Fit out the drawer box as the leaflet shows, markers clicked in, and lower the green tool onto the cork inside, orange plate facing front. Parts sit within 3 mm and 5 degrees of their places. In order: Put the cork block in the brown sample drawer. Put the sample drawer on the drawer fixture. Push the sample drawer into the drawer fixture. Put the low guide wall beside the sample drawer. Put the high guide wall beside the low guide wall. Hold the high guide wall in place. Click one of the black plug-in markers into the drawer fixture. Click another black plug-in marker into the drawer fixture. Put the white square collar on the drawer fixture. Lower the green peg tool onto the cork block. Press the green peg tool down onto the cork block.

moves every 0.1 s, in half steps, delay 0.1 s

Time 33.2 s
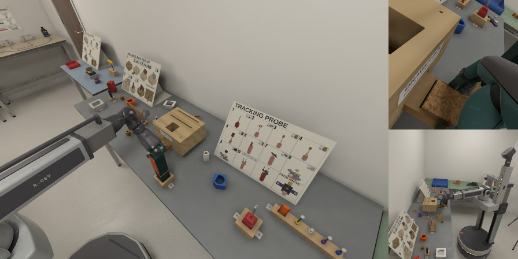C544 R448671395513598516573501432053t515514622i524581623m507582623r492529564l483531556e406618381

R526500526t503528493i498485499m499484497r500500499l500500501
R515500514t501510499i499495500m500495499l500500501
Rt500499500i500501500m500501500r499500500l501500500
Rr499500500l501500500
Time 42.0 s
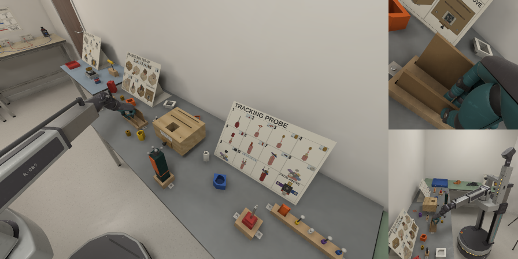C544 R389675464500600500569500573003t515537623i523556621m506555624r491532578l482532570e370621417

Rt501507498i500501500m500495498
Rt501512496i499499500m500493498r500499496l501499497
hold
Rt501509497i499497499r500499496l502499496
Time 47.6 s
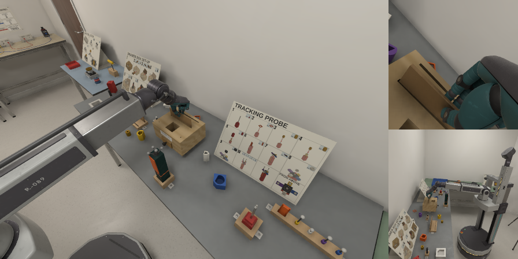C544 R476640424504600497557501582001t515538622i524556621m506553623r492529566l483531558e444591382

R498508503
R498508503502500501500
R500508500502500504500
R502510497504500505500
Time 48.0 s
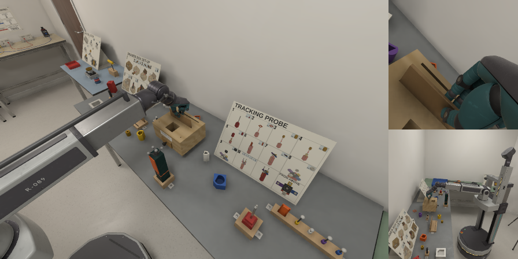C544 R475642425503600497557500582001t515538622i524556621m506553623r492529566l483531558e444592382

R502510497506500502500
R501510498
R500510500503500499500
R502508501
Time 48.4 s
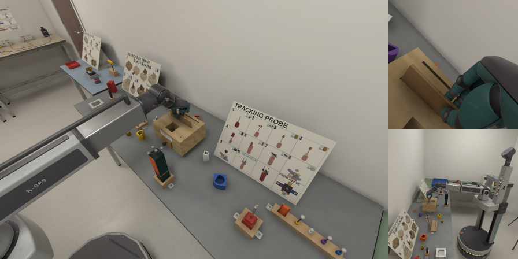C544 R476644424502600500557498582001t515538622i524556621m506553623r492529566l483531558e445595380

hold
hold
Rt499506498i500498500m500495498r500500499
Rt500502499i500499500m500498499
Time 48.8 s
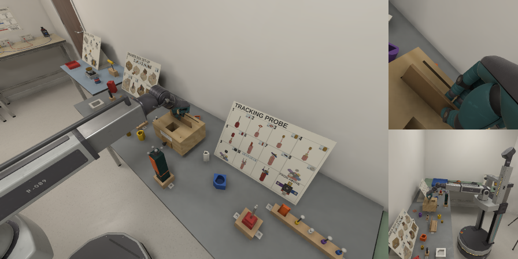C544 R476645424502600501557498582001t515538622i524556621m506553623r492529566l483531558e445596380

Rt500499500i500501500m500501500r499500500l500500499
Ri500501500r499500500l500500499
Rt500499500i500502500m500501500r500500499l500500501
Ri500501500m500501500r501500500l500500501
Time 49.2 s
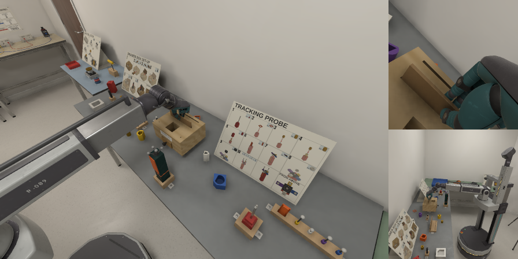C544 R476645424502600501557498582004t516536623i524557622m506554624r492529566l483531557e445596380

Rt500497500i500504500m500503500
Rt500495499i500506500m500506499r500500503l500500502
Ri500508501m500509500r499501505l500499506
Rt500498500i500506501m500507500r499501506l500500505
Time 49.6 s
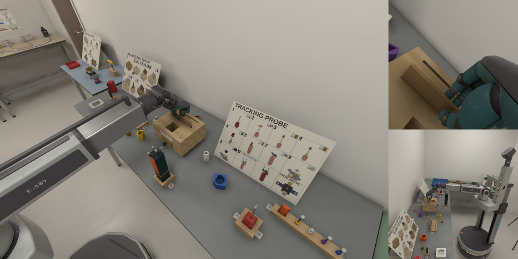C544 R476645424502600501557498582012t516533622i524561622m506558623r492529568l483531559e445596380

Ri500504501m500504500r499502506l500501508
Ri500501500r500502505
Rr500501503
Ri500499500r500501502
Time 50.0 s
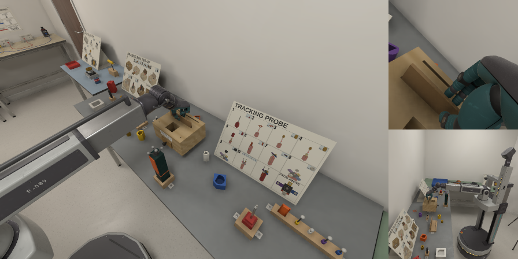C544 R476645424502600501557498582018t515532622i524566623m506563623r492531576l482532567e445596380

Ri500498501r500500502l500501502
R500496500i500497501l500501502
R500478500l500501502
R498458503l500500502
R479456518
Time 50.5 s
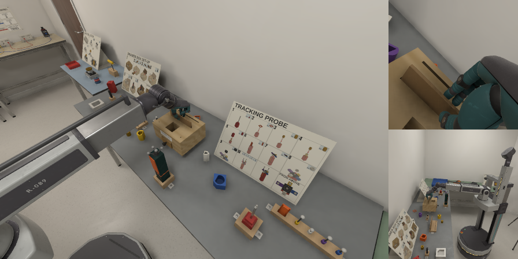C544 R476643424502600501557498582017t515532622i524564623m506564623r492531578l482532569e445594380

R458464537500502500500m500499500
R434474553500504500500
R419484560499506502500
R411494562499506502500
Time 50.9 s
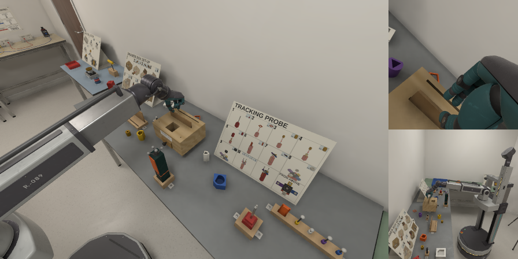C544 R467635431502600501558498581016t515532622i524563623m506563623r492531578l482532570e437587386

R407502562499506502500
R403510557
R403518552499504502500
R405526549501504503500
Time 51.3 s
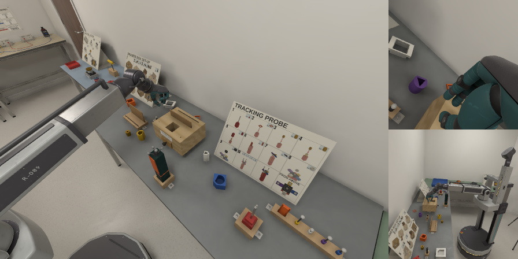C544 R447635443502600500562499579016t515532622i524563623m506563623r492531578l482532570e420587397

R406532547501504503500
R406536547499504502500
R406536547499506502500
R408536548
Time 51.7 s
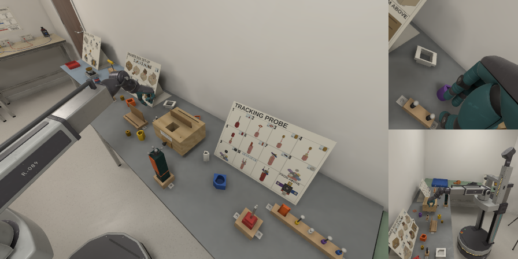C544 R426641453501600500564500577016t515532622i524563623m506563623r492531578l482532570e402592407

R414534550502504501500
R425526547502504501500
R437522540499504502500
R449516532499504502500
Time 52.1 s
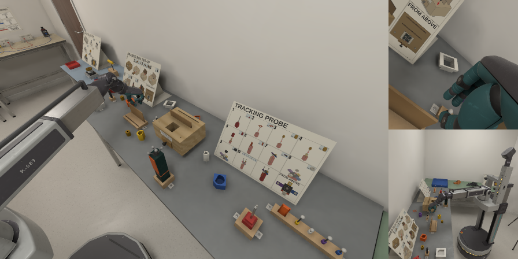C544 R407648464500600500567500574016t515532622i524563623m506563623r492531578l482532570e386598416

R461512525
R480506513
hold
hold
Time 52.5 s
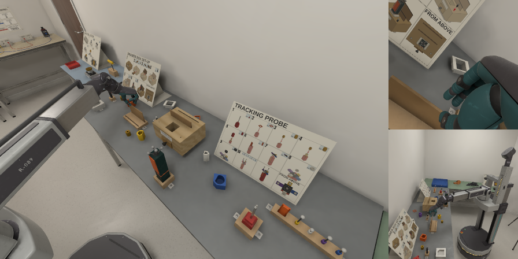C544 R398651469500600499568500573016t515532622i524563623m506563623r492531578l482532570e378600422

R503500499
R501502503t500502500i500498500m500499500
R500518514
R499534523500502500500i500499500
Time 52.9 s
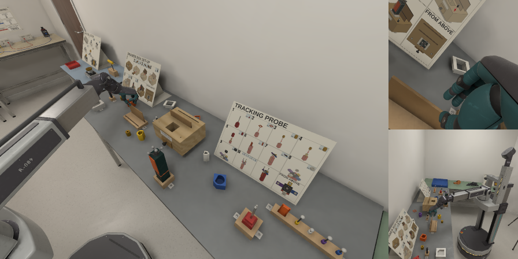C544 R398651469500600500568500573016t516532622i524563623m506562623r492531578l482532570e378600422

R501548522
R500552514
R501546506
R502534501500500500500
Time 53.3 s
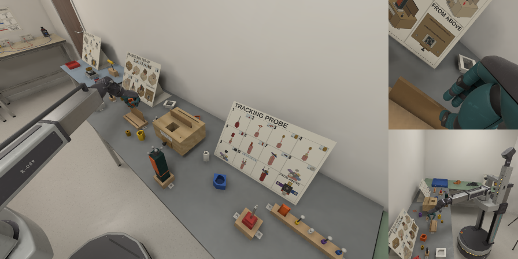C544 R398660473500600499569501572013t516534622i524562623m506562623r492531578l482532570e378608426

R501518498
hold
hold
Rt499502500i500498500m500498500
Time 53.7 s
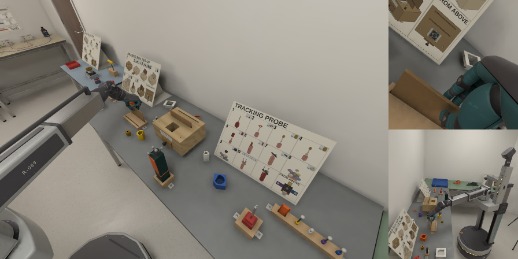C544 R398665473500600499569501572013t516534622i524562623m506562623r492531578l482532570e377612426

Rt499505500i500495499m500494500
Rt500506500
Rt500506500i500495499m500494500
Rt500505500i500495499m500494500
Rt500500499m500499499
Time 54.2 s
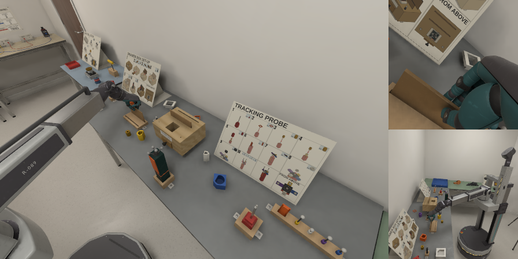C544 R398665473500600499569501572003t515538623i524557622m506557623r492531578l482532570e377612426

Rt501506497i499499499m500497498
Rt501511495i499498499m499496497r500499496l501500497
Ri499499500l501499496
Ri499497499r500499496l502499496
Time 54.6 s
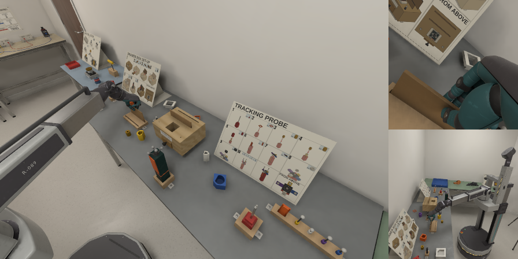C544 R398665473500600499569501572002t515539622i524556621m507555623r492531578l482532570e377612426

Rt501509497r500499496l501499496
Rt501508497r500499496l501499496
Rr500499496l501499496
Rr500499496l501500497
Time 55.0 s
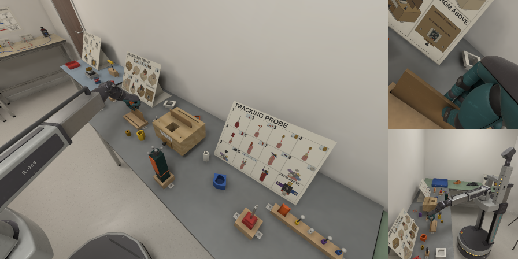C544 R398665473500600499569501572001t515539622i523556621m506555623r492530572l483530563e377612426

Rr500499496l501500498
hold
Rr500500496l500501498
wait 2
R504478498r500500497
R510454499
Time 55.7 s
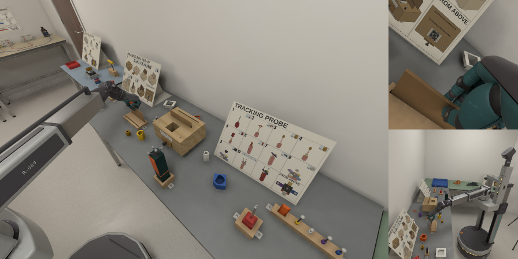C544 R398665473500600499569501572001t515539622i523556621m506555623r492529567l483531558e377612426

R531440496
R555432492
R572428487
R582426483
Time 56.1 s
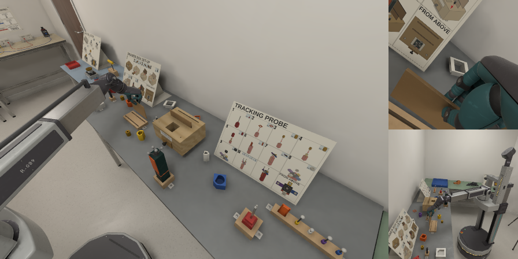C544 R406651472500600499569501572001t515539622i523556621m506555623r492529566l483531558e383602426

R588430480
R592434475
R593438473
R595440470
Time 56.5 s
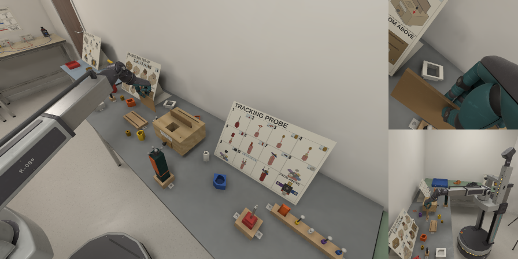C544 R424637468500600499569501572001t515539622i523556621m506555623r492529566l483531558e398589422

R596448464
R597454462
R599462456
R599470452
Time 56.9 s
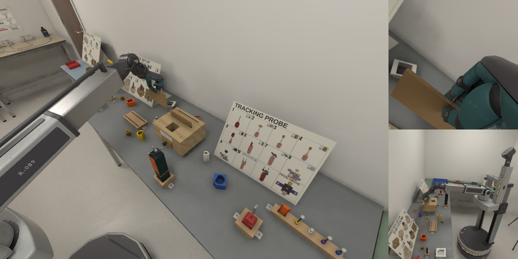C544 R445626460500600499569501572001t515539622i523556621m506555623r492529566l483531558e416580416

R598482446
R597494441500500500500
R592506437
R586514439
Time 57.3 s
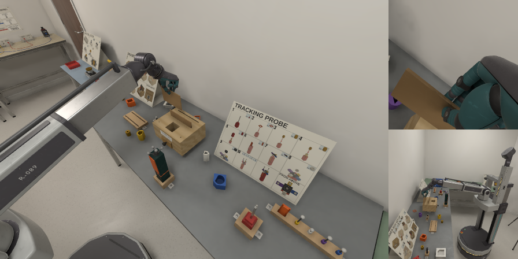C544 R466623448499600499569501572001t515539622i523556621m506555623r492529566l483531558e434576407

R579516443
R567516450
R553512460
R542508472
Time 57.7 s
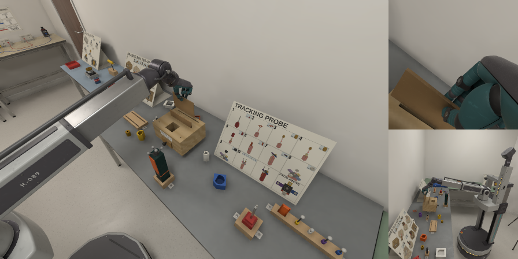C544 R481626437499600499569501572001t515539622i523556621m506555623r492529566l483531558e448579396

R524504484
hold
R502500501t500508497
hold
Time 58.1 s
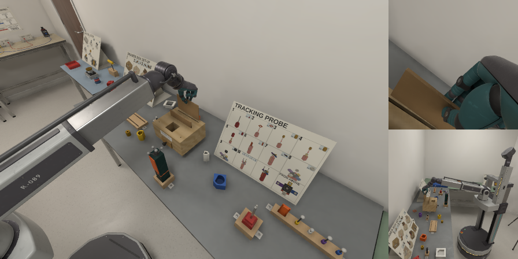C544 R486627434499600499569501572001t515539622i523556621m506555623r492529566l483531558e453580393

hold
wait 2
R499500502
hold
R500500500
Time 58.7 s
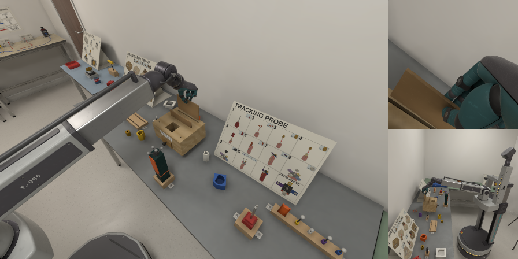C544 R486627434499600499569501572001t515539622i523556621m506555623r492529566l483531558e453580393

hold
hold
R496506500502496497500
R492510497502494494500
R495512497
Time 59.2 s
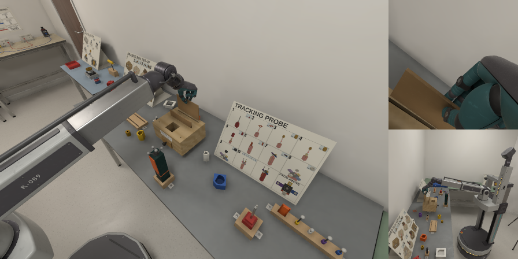C544 R485628434500600500568500573001t515539622i523556621m506555623r492529566l483531558e452581393

R500510500501498498500
hold
hold
R500500500
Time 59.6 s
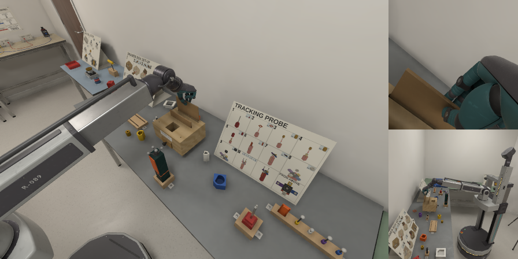C544 R485630434503600501567498574001t515539622i523556621m506555623r492529566l483531558e451583392

hold
hold
R500504500
R500508500497500501500
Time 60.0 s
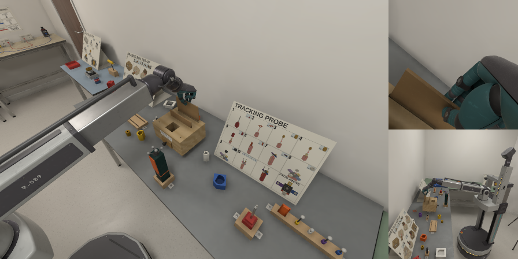C544 R485630434503600501567498574001t515539622i523556621m506555623r492529566l483531558e451583392

R499508502
R498506503500500500500
R499506502502500501500
R501508498503500502500
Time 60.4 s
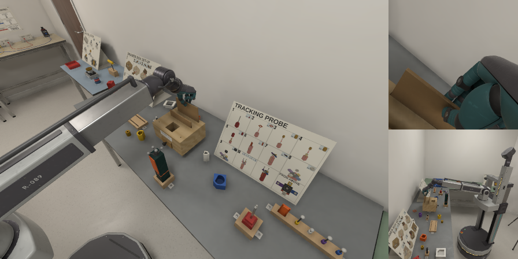C544 R484632434502600500567499574001t515539622i523556621m506555623r492529566l483531558e451584392

R503510495505500503500
R503510495506500502500
R504508498
R500508500
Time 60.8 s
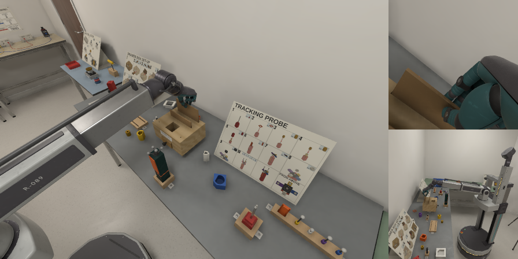C544 R485634433501600503567497574001t515539622i523556621m506555623r492529566l483531558e452586390

R499506502
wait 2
Rt500505498m500497499
Rt500502500i500499500m500499500r500500499
Rt500499500i500501500m500501500r500500501
Rr499500500
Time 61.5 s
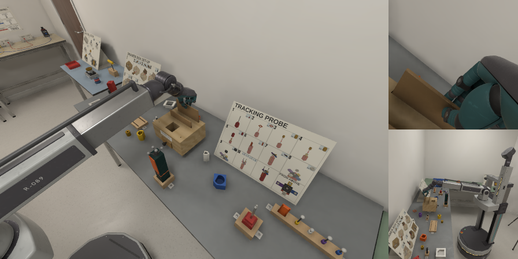C544 R484634433501600503567497574003t514539622i523556621m506556623r492529566l483531558e452587390

Rt500499499i500501500r500500499
Ri500501501m500501500r500500499
Rt500497500i500503501m500503500
Rt500494500i500506501m500506500r500500503l500500502
Rt500495500r499501505l500500508
Rm500504500r499501506l499500506
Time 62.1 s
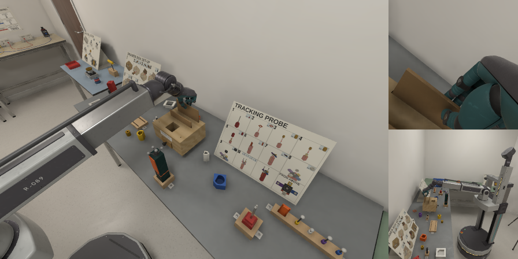C544 R484634433501600503567497574010t514535622i523560622m506559623r492529567l483531559e452587390

Ri500501500r499502505l500499506
Rt501500500r500501503l500500505
Rr500501503
Rr500501503
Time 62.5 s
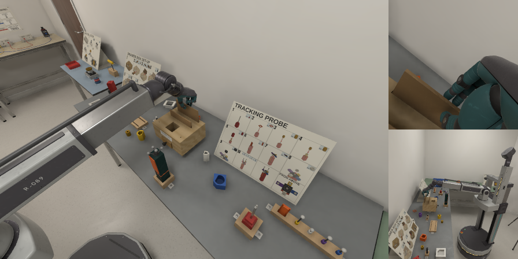C544 R484634433501600503567497574016t514532622i523563623m506563623r491531574l482530566e452587390

R500496500l500501502
R500482500r500500502l500501502
R500466500l500501502
R502458501l500501502
